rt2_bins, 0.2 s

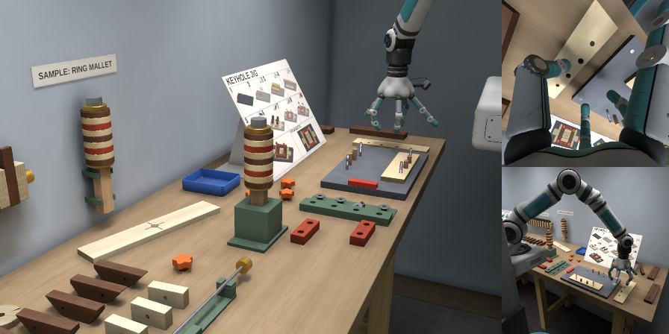R 415 -445 925, -1 1 -100, 26 96 0, 80, tips 0 -48 147, 113 -37 129, 28 39 146, -29 39 146, -111 -36 131. Base. Camera 129 1112 1309, 42 -85 -32, -90 -44 -1

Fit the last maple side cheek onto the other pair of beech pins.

0 134 108 121 129 127 159 125 128 128 128 128 128 128 128 128 128 128 128 128 128 128 128 128 128 128
